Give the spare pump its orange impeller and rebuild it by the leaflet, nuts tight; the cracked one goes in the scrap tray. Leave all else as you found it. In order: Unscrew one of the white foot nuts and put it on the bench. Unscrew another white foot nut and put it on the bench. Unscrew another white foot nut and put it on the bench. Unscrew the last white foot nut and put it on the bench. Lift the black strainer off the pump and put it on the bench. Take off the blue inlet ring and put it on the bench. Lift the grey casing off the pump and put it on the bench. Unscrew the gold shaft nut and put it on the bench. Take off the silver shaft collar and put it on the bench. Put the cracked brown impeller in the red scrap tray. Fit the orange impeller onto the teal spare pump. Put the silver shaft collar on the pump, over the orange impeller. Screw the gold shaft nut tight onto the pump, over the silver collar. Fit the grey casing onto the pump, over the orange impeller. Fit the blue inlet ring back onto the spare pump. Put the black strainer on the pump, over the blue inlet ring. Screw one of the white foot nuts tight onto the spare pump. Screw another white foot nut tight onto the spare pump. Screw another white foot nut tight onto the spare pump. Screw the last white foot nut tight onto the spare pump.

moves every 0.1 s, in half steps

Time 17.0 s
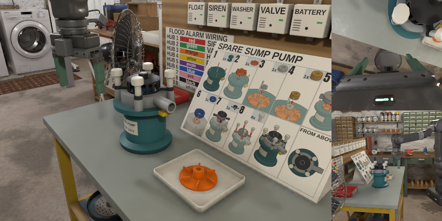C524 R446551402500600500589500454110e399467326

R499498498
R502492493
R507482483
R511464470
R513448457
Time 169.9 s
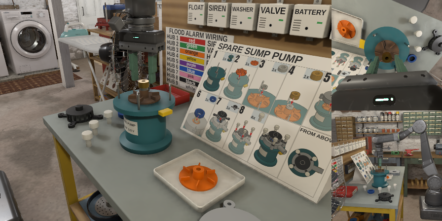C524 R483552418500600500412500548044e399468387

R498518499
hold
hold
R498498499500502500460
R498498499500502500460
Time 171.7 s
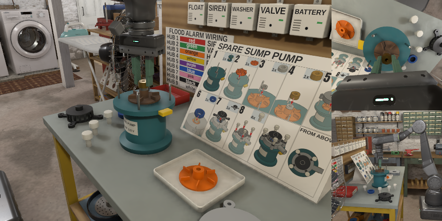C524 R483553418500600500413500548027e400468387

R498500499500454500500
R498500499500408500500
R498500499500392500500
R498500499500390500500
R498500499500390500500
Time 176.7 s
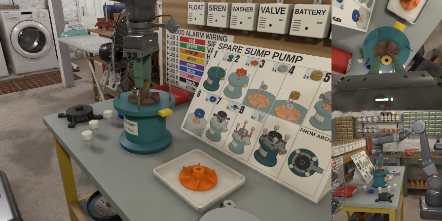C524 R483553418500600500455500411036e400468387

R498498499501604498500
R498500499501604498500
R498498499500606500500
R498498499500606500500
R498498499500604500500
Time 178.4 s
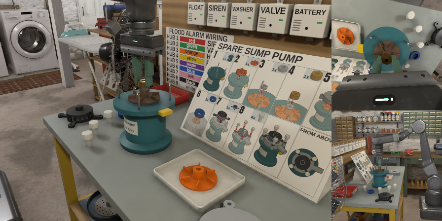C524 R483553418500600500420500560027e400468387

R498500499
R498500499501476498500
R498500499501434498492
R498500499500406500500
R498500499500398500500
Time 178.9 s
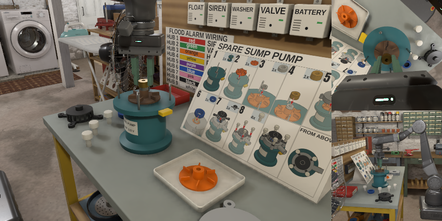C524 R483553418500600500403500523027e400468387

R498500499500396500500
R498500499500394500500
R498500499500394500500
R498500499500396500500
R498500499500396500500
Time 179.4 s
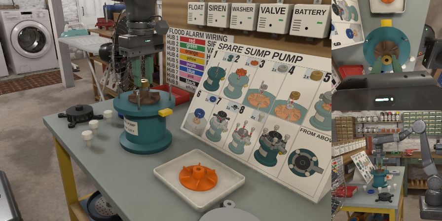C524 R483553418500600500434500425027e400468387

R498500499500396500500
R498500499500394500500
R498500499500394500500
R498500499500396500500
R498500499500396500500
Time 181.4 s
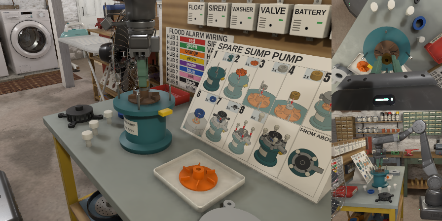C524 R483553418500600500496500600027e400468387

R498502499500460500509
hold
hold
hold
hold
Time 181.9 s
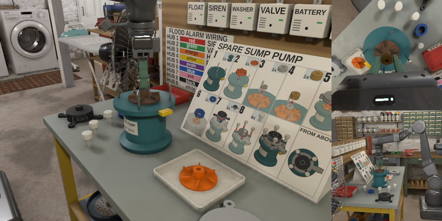C524 R483553418500600500486500599036e400468387

R498498499500524500500
R498498499500564500500
R498498499500594500500
R498498499500604500500
R498498499500604500500
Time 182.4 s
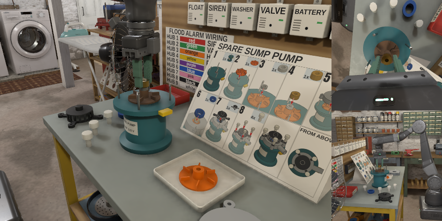C524 R483553418500600500554500584036e400468387

R498500499500604500500
R498500499500606500500
R498500499500606500500
R498498499500604500500
R498498499500604500500
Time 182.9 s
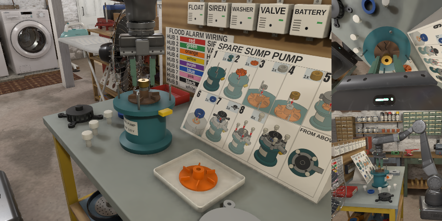C524 R483553418500600500600500502036e400468387

R498498499500604500500
R498498499500604500500
R498498499500606500500
R498500499500606500500
R497500501500604500500
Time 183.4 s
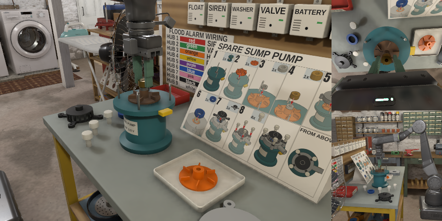C524 R483553418500600500565500424036e400468387

R497500501500604500500
R498498499500604500500
R498498499500604500500
R498498499500604500500
R498500499500606500500
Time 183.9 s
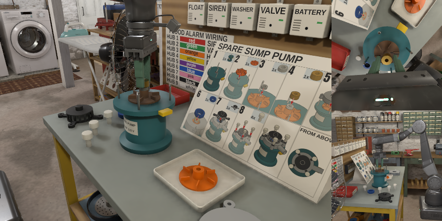C524 R483553418500600500464500407036e400468387

R498500499500606500500
R498498499500604500500
R498498499500604500500
R498498499501604498500
R498500499501604498500
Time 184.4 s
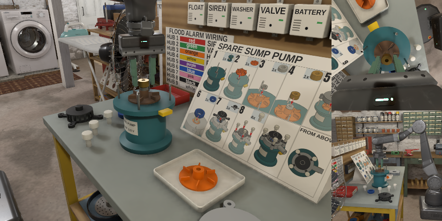C524 R483553418500600500402500478036e400468387

R498498499500604500500
R498498499500606500500
R498500499500606500500
R498500499500582500500
R498498499500540500500
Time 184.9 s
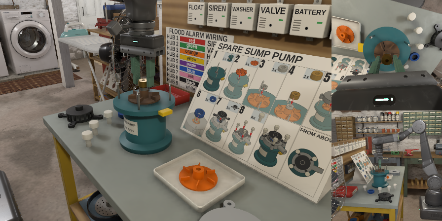C524 R483553418500600500420500560036e400468387

hold
hold
hold
R498500499501498498485
hold
R498498499500500500500
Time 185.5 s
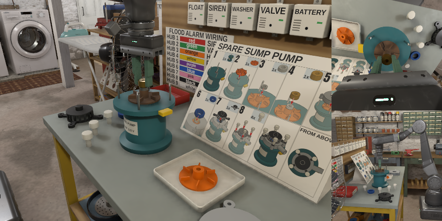C524 R483553418500600500420500560027e399468387

hold
hold
R498498499500500500492
R498498499500476500500
R498498499500436500500
R498498499500406500500
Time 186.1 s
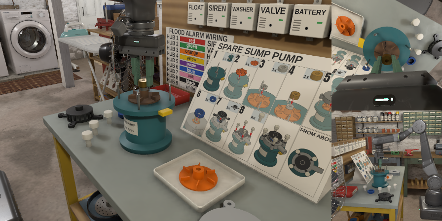C524 R483553418500600500405500533027e399468387

R498498499500396500500
R498498499500396500500
R498498499500396500500
R497498501500394500500
R497498501500394500500
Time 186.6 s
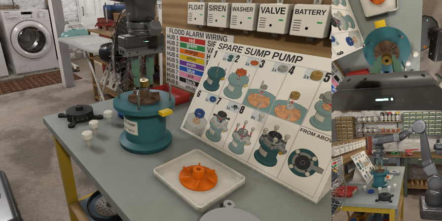C524 R483553418500600500421500439027e400468387

R497498501500396500500
R498498499500396500500
R498498499500394500500
R498498499500394500500
R496498498500396500500
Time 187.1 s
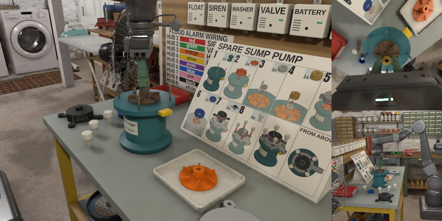C524 R483553418500600500506500400027e400468387

R496500498500396500500
R496500498500396500500
R496500498500396500500
R496500498500394500500
R496500498500394500500
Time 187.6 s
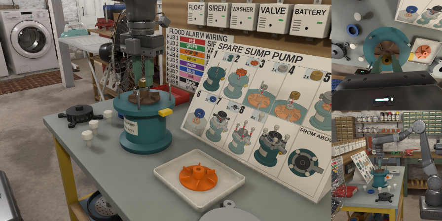C524 R483553418500600500581500442027e400468387

R496500498500396500500
R498500499500396500500
R498500499500394500500
R498500499500394500500
R499500497500396500500
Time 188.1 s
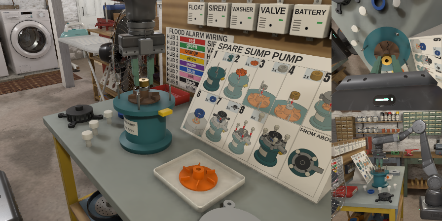C524 R483553418500600500590500544027e400468387

R499500497500396500500
R499500497500396500500
R498500499500394500500
R498500499500394500500
R498500499500396500500
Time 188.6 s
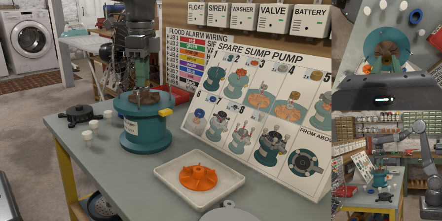C524 R483553418500600500513500599027e399468387

R498500499500420500510
R498500499500460500509
hold
hold
hold
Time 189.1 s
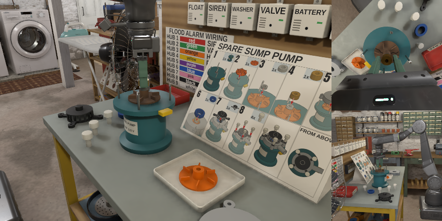C524 R483553418500600500486500599036e399468387

hold
R498498499500524500500
R498498499500564500500
R498500499500594500500
R498500499500604500500
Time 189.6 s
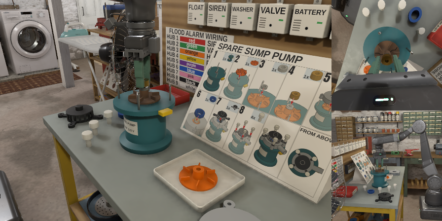C524 R483553418500600500536500593036e400468387

R498498499500604500500
R500498500500604500500
R500498500500606500500
R498500499500606500500
R496500498500604500500
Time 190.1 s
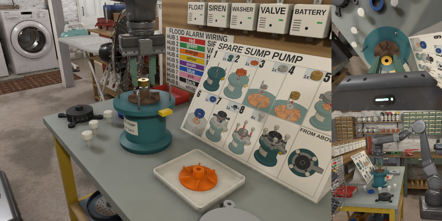C524 R483553418500600500598500521036e400468387

R498498499500604500500
R498498499500604500500
R498500499500604500500
R498500499500606500500
R498498499500606500500
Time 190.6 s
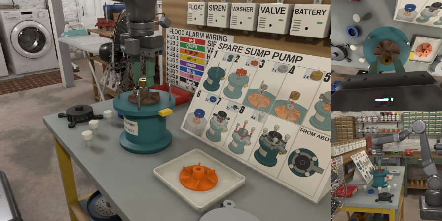C524 R483554418500600500572500431036e400468387

R498498499500604500500
R498498499500604500500
R498498499500582500500
R498498499500540500500
hold
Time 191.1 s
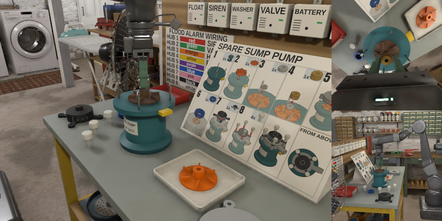C524 R483553418500600500514500401036e400468387

hold
R498500499500500500464
hold
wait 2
R498498499
hold
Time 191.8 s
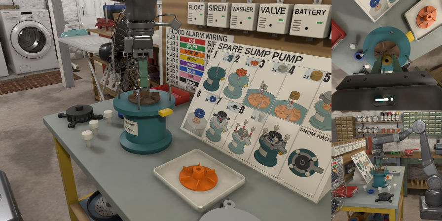C524 R483553418500600500513500401027e400468387

R498498499500492500500
R498498499500458500500
R498498499500420500500
R498498499500402500500
R498498499500400500500
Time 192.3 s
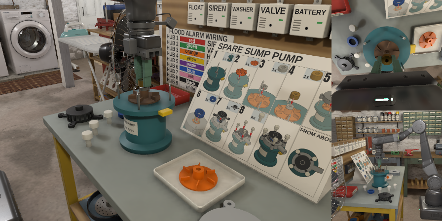C524 R483553418500600500566500425027e400468387

R498498499500400500500
R498498499500400500500
R498498499500398500500
R498498499500398500500
R498498499500400500500
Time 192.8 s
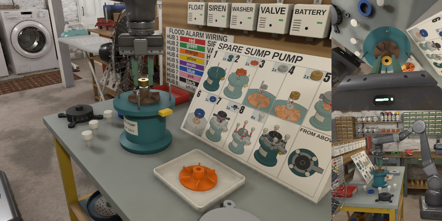C524 R483553418500600500599500510027e400468387

R498500499500400500500
R498500499500400500500
R498500499500400500500
R498500499500398500500
R498500499500398500500
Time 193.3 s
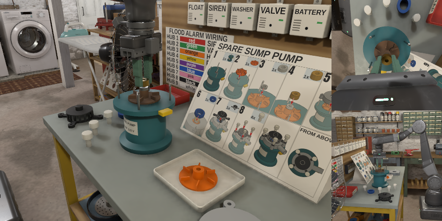C524 R483553418500600500550500587027e400468387

R498500499500400500500
R498500499500406500500
R498496499500442500500
R498494499500480500500
R498492499
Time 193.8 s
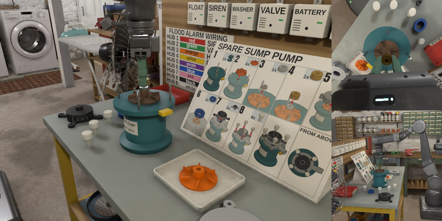C524 R483553418500600500498500600027e399468387

hold
hold
hold
R495482502500502500500
R487464505500508500500
R462464515500528500500
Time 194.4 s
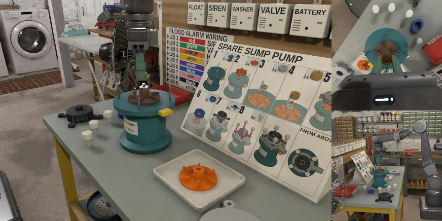C524 R481548419500600500504500600027e398468386

R434478528500552500500
R408496540500572500500
R396512546502584501500
R402544544502580501500
R411574538500572500500
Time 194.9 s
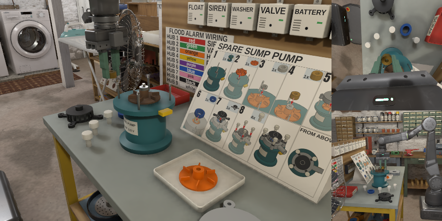C524 R457553430501600500566500575027e384465382

R422590534499564502500
R427594532502560501500
R430598531502558501500
R434596528502554501500
R449590523502542501500
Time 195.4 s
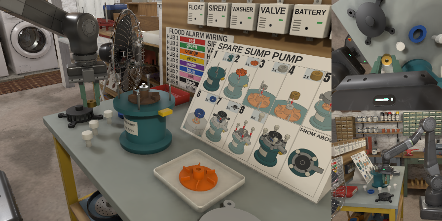C524 R438579438500600500595500531027e383465387

R466584515500528500500
R483570508500516500500
R495556502
R499540497
R499528497
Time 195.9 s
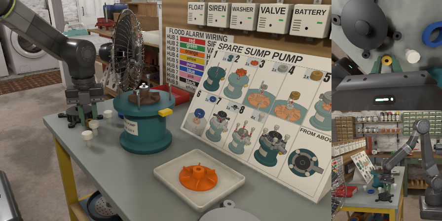C524 R435595440500600500598500522027e389468397

R498514499
hold
hold
hold
R501500498500500500511
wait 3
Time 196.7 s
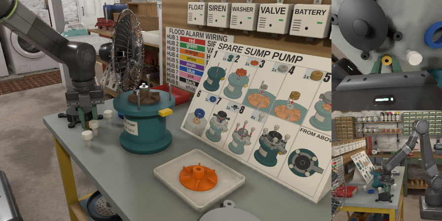C524 R435597440500600500598500522037e390469399

hold
hold
R498498499
hold
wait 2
R501480498
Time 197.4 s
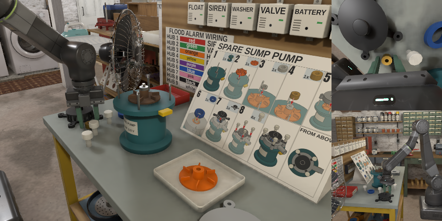C524 R435596440500600500598500522038e390469399

R501462498
R498450499
R498444499
R505442498
R512442493500502500503
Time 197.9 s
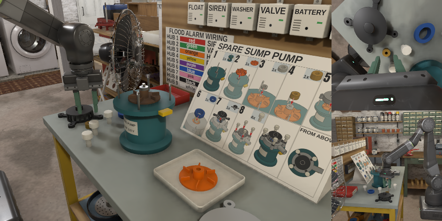C524 R436582439500600500598500522038e384466390

R532434484500504500500
R549424477500506500500
R563416470500508500500
R569410466500510500500
R572408465500510500500
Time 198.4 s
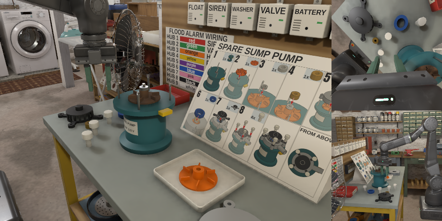C524 R451560432500600501599500515041e382464382

R576412465498510499500
R588432460498510499500
R598456456500512500500
R599480454500512500500
R589496458498512499500
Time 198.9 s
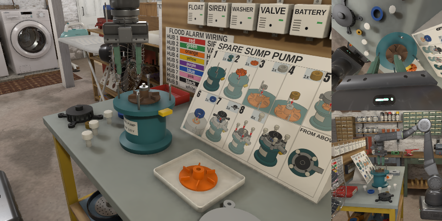C524 R475547421500600501600500504041e391466384

R563510470498508499500
R537518482498504499500
R515512492
R503504499501502498500
hold
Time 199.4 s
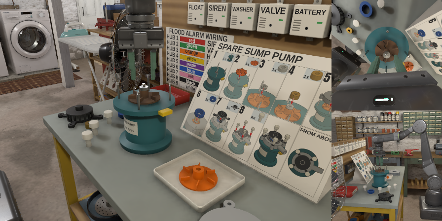C524 R483549418500600500600500501041e399468386

R498498499500500500500
R498498499
hold
R498502499
R498514499
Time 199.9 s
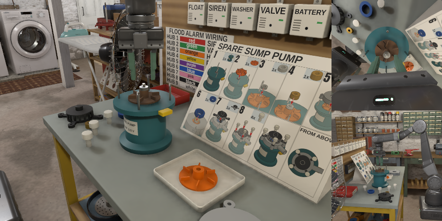C524 R483550418500600500600500501041e399468387

R498526499
R497530501
R497528501
R498516499
hold
